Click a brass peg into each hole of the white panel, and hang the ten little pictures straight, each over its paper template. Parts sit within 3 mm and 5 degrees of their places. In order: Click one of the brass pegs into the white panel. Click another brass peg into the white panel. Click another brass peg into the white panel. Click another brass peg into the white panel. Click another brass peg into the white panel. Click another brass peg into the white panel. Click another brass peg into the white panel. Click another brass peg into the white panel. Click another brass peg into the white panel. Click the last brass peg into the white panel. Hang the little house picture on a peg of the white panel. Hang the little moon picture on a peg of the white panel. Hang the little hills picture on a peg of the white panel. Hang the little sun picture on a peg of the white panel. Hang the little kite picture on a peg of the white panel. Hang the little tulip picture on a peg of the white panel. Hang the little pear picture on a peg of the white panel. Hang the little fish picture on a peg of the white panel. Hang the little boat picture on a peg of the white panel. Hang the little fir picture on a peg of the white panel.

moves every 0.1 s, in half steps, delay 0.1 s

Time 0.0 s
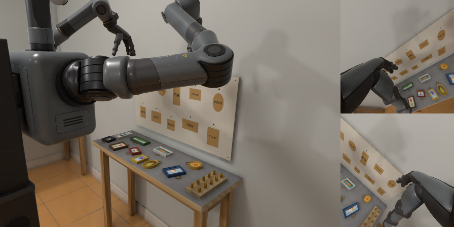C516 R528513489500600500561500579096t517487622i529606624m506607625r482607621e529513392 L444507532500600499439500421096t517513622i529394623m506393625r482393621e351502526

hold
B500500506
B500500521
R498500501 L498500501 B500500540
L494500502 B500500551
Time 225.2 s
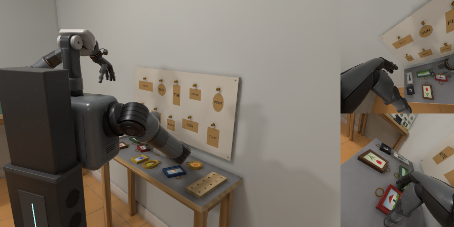C516 R461645575500600500452500588094t517492623i529602625m506602624r487540566e512610474 L412545568500600500468500405096t517513622i529394623m506393625r482393621e326539531

R499508498498502501500
R497512500
R498512501
R502500499
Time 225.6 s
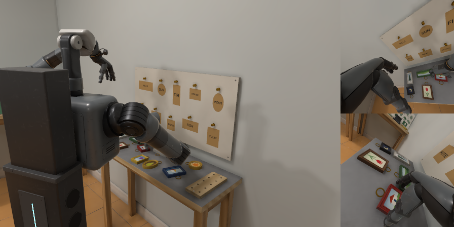C516 R461646575500600500453500588093t517492623i529602625m506601624r487540566e512611474 L412545568500600500468500405096t517513622i529394623m506393625r482393621e326539531

R500498497
hold
hold
R500500500
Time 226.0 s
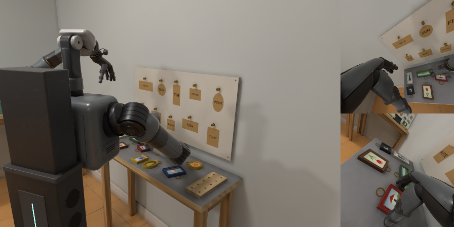C516 R461646575500600500453500588094t517492623i529602625m506602624r487540566e512611474 L412545568500600500468500405096t517513622i529394623m506393625r482393621e326539531

hold
hold
R500496500
R500492500
R500494503
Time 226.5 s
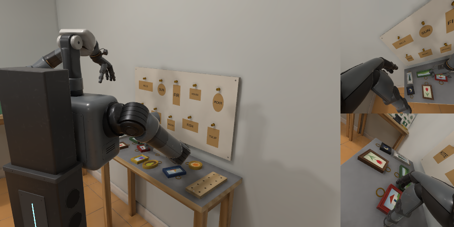C516 R461646575500600499453500588094t517492623i529602625m506602624r487540566e512611474 L412545568500600500468500405096t517513622i529394623m506393625r482393621e326539531

R500498503502500499500
hold
hold
Rt500501500m500499500
R500504497t500504501m500498500
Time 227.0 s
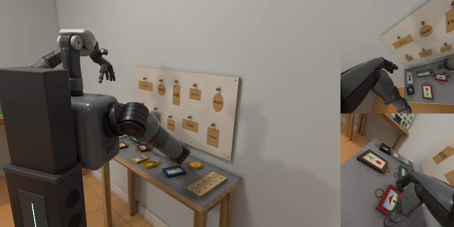C516 R461645575500600500453500588094t517492623i529602625m506602624r487540566e512610474 L412545568500600500468500405096t517513622i529394623m506393625r482393621e326539531

R502508496t500501500m500499500
R502510496i500498500m500499500
R502510499
R502514499
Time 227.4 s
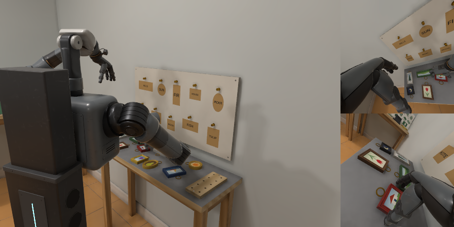C516 R461646575500600501453499588091t517493623i528600625m506601624r487540566e512611474 L412545568500600500468500405096t517513622i529394623m506393625r482393621e326539531

R500500500
R502498499m500500501
hold
hold
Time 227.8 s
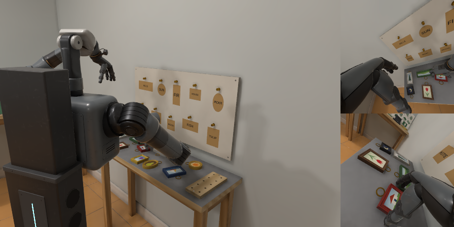C516 R461646575500600501453499588091t517493623i528600625m506601624r487540566e512611473 L412545568500600500468500405096t517513622i529394623m506393625r482393621e326539531

hold
hold
R500498500498500501500m500499500
R500494500
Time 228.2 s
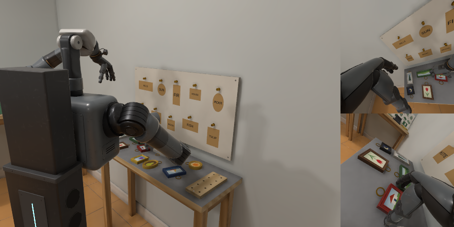C516 R461646574500600501453500588091t517493623i528600625m506601625r487540566e512611474 L412545568500600500468500405096t517513622i529394623m506393625r482393621e326539531

R498494501
R498496504
hold
hold
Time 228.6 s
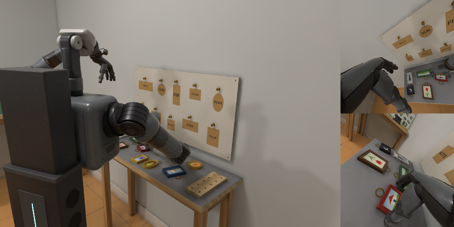C516 R461645575500600500453500588091t517493623i528600625m506600625r487540566e512611474 L412545568500600500468500405096t517513622i529394623m506393625r482393621e326539531

hold
R500502497t500504501i500499500m500499500
R502506496499498498500t500508501i500497500m500497500r500500499
R502508496t500501500i500499500m500499500r500500501
R500510497500500500500r500500501
R500514497
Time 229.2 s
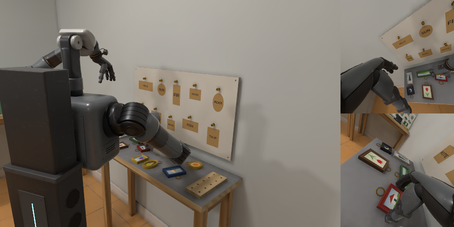C516 R461646575500600500452501588084t517498624i528598625m506599624r487540566e512611474 L412545568500600500468500405096t517513622i529394623m506393625r482393621e326539531

R500498500
hold
hold
R500500500
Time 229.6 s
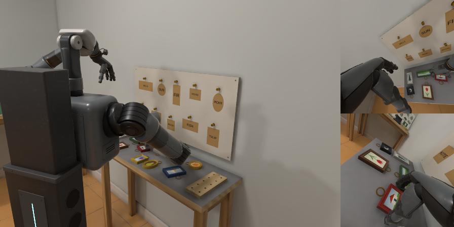C516 R461646574500600500452500588088t517495624i528599625m506599624r487540567e512611474 L412545568500600500468500405096t517513622i529394623m506393625r482393621e326539531

hold
hold
R500496500
R500494500
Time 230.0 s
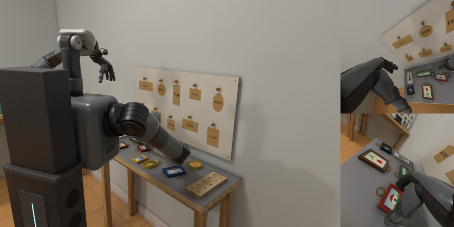C516 R461646574500600500452500588087t517495624i528599625m506599625r487540567e512611474 L412545568500600500468500405096t517513622i529394623m506393625r482393621e326539531

R500494500
R500498500
hold
hold
